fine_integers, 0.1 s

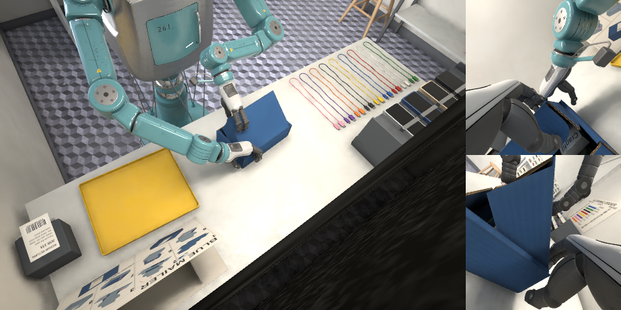R 628 -42 51, 21 25 -95, 25 92 30, 50, tips 15 14 125, 21 80 125, 4 79 125. L 521 -16 134, 30 1 -95, -95 10 -30, 52, tips 15 -14 125, 21 -80 125, 4 -80 125. Base. Camera 928 -397 890, -36 34 -87, 61 79 6
62788,-4181,5146,4157,29063,4183,5032,1516,1406,12451,2054,7968,12505,449,7909,12512,52129,-1635,13411,-19454,21407,-2892,5155,1498,-1360,12468,2138,-8031,12531,392,-8000,12490,0,0,0

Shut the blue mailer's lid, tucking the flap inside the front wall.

62775,-4162,5136,4137,29066,4186,5039,1508,1342,12487,2154,7868,12605,451,7925,12517,51836,-1620,11894,-19195,21116,-3297,4948,1526,-1455,12477,2145,-7873,12533,398,-8041,12494,3,6,-1
